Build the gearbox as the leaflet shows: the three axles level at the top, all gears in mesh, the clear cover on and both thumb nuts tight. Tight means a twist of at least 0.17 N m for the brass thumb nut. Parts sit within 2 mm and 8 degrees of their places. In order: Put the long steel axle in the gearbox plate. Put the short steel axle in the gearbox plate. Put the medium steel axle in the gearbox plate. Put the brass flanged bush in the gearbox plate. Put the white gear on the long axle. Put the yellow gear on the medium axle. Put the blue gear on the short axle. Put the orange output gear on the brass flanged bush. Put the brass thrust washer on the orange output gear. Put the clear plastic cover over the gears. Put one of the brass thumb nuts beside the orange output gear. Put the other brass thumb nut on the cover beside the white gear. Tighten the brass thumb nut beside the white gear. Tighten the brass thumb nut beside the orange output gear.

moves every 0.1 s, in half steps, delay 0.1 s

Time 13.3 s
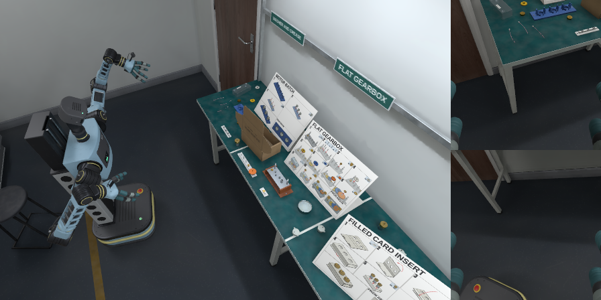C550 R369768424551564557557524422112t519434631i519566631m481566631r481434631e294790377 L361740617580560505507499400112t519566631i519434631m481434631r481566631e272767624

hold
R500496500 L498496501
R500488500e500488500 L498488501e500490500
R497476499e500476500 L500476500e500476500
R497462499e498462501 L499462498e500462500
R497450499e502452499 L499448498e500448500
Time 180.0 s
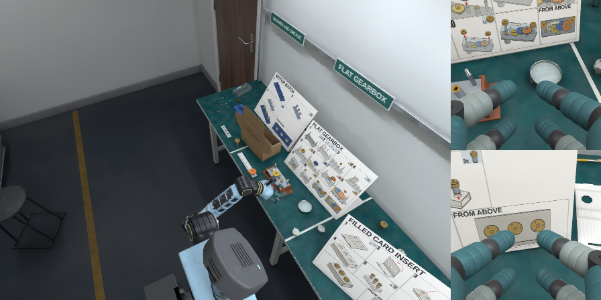C550 R618778274568560543553500415018t519483631i519517632m481517631r481483631e537760189 L548776417578560521526500403015t519516631i519484631m481484631r481516631e448787382

R502560374501546497500
R502570365501552496500e387552515
R500574366499554496500e395544518
R500570372499550496500
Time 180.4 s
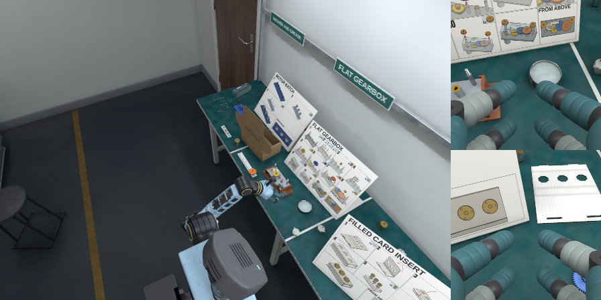C550 R619787254577558526531501405019t519483631i519518632m481517631r481483631e520768190 L548776417578560521526500403015t519516631i519484631m481484631r481516631e448788382

R499556389499540498500
R498538413499530498500
R498522442
hold
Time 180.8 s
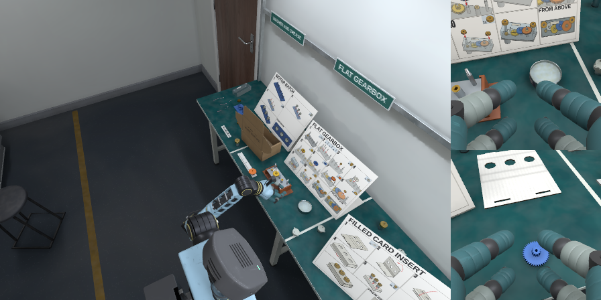C550 R619794239581557512514501401019t519483631i519518632m481517631r481483631e510771193 L548776417578560521526500403015t519516631i519484631m481484631r481516631e448787382

hold
hold
hold
hold
R515502502501500489500
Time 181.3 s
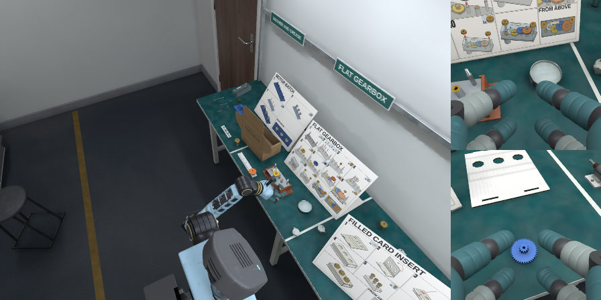C550 R619795237581557510512500401019t519483631i519518632m481517631r481483631e509771193 L548776417578560521526500403015t519516631i519484631m481484631r481516631e448787382

R533508504503500476500e499526523
R549522508504500461500e490550549
R554532510505500450500e480568576
R545544511505500450500e473574593
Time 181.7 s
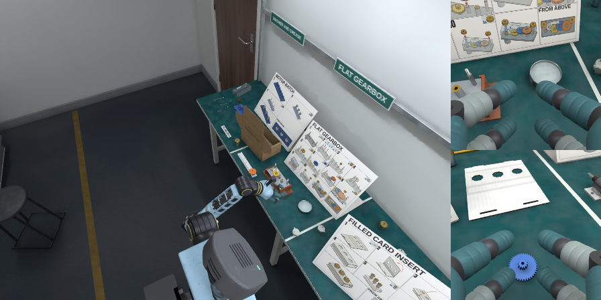C550 R625797238588547510512500401019t519483631i519518632m481517631r481483631e509774196 L548776417578560521526500403015t519516631i519484631m481484631r481516631e448788382

R531548511503500457500e471566595
R514546512503498470500
R505540509
R499530504
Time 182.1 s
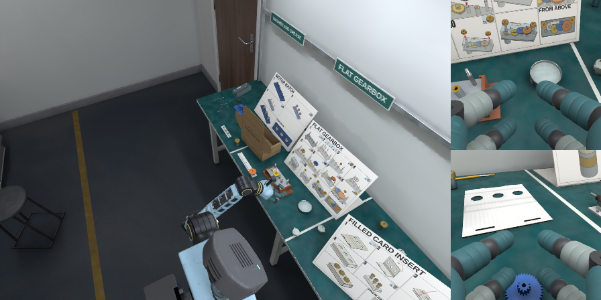C550 R630804239596526511512500401019t519483631i519518632m481517631r481483631e504786211 L548776417577560521526500403015t519516631i519484631m481484631r481516631e448787382

R498522501
hold
hold
hold
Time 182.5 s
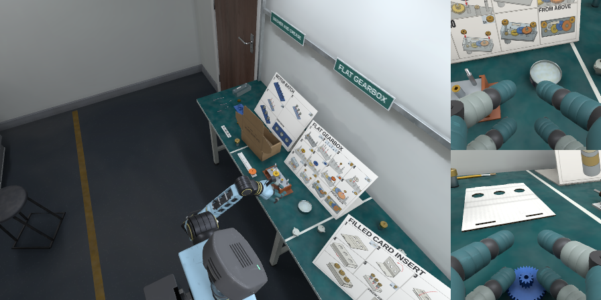C550 R630807239596524512512500401019t519483631i519518632m481517631r481483631e504787213 L548776417578560521526500403015t519516631i519484631m481484631r481516631e448787382

hold
R497500499
R497502499500502500500
hold
R497500499
hold
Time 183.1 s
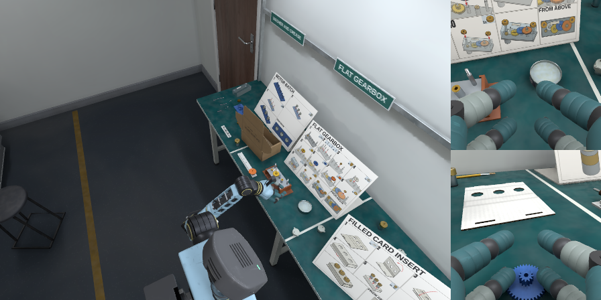C550 R630807239596524511512500401019t519483631i519518632m481517631r481483631e503787214 L548776417578560521526500403015t519516631i519484631m481484631r481516631e448787382

hold
hold
R498500501
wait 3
Rt500506500i500494500m500494500r500506500
hold
Rt500506500i500494500m500494500r500506500
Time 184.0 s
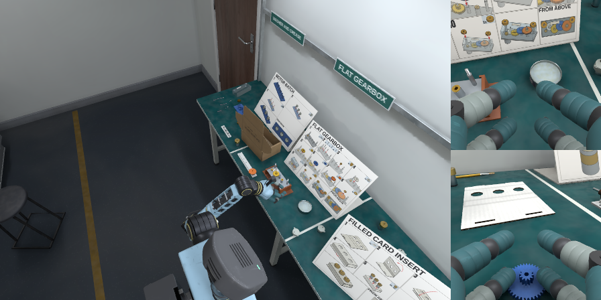C550 R630807239596524511511500401017t519484631i519517632m481517631r481483631e503787214 L548776417578560521526500403015t519516631i519484631m481484631r481516631e448787382

Rt500506500i500494500m500499500r500506500
Rt500506499i500494499r500501499
R499500498t500506499i500494499
Rt500501499i500498499m500495498r500505498
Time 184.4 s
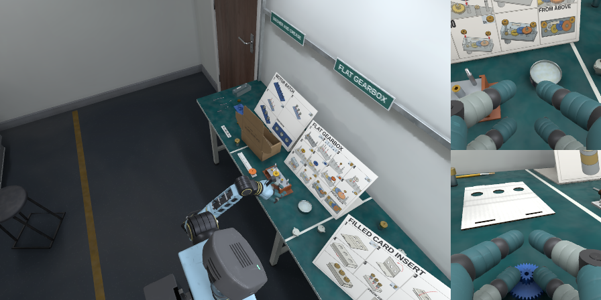C550 R630807239596524511511500401001t519492631i519509632m481514632r481487632e503787214 L548776417578560521526500403015t519516631i519484631m481484631r481516631e448787382

Rr500505499
hold
Rm500496499
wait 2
Rt500499500i500501500m500497499r500504499
Rt500496500i500504500m500500499r500500499
Rt500492500i500508500m500503499r500497499
